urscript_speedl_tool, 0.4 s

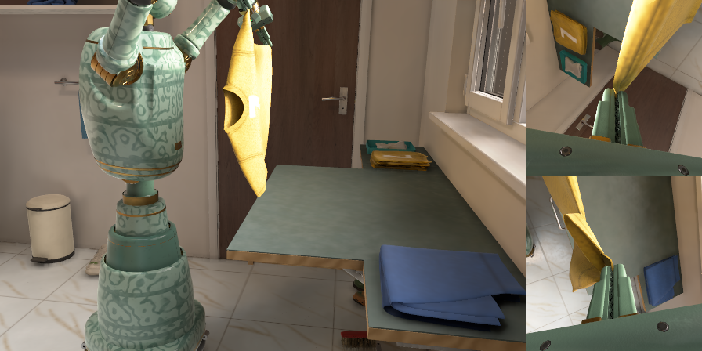R -48 -111 1422, 43 90 6, 89 -42 -16, 2. L 15 -11 1755, 45 80 39, -89 42 17, 2. Base. Camera 1289, 0 26 97, 100 -1 0

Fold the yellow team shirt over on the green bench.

speedl(in_tool([0.000, 0.000, 0.000, 0.00, 0.00, 0.00]), a=5) # right
rq_move(254) # right
speedl(in_tool([0.000, 0.000, 0.000, 0.00, 0.00, 0.00]), a=5) # left
rq_move(255) # left
set_base([-0.006, -0.045, 0.038])
